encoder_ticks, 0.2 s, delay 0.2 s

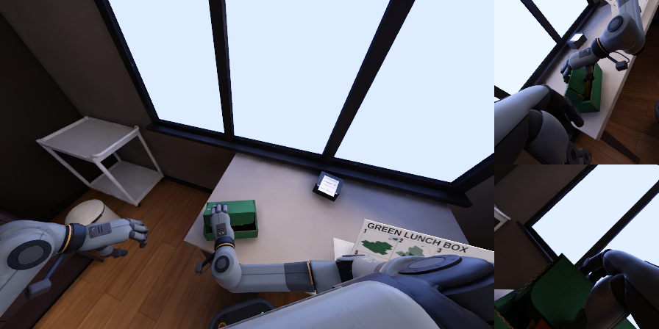R joints 12 23 -75 94 -62 -75 96, 454 8 918, 63 -12 -77, 78 5 63, 54, tips 16 12 124, 27 84 125, 6 81 125, -15 77 121. L joints -23 59 9 139 82 -71 -38, 369 267 1029, 0 1 -100, -40 92 1, 31, tips 16 -23 123, 26 -70 124, 6 -71 125, -15 -71 121. Torso joints 791. Base. Head -14 46. Camera 128 -20 1547, 67 -17 -72, -25 -97 0
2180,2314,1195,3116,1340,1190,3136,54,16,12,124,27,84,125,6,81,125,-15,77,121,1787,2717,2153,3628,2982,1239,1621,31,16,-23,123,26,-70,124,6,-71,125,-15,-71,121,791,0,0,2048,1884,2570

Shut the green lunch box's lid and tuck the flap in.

2159,2307,1188,3099,1348,1203,3147,38,16,17,124,27,80,125,6,80,125,-15,77,121,1789,2718,2152,3628,2981,1239,1622,31,16,-23,123,26,-70,124,6,-71,125,-15,-71,121,791,0,0,2048,1884,2570
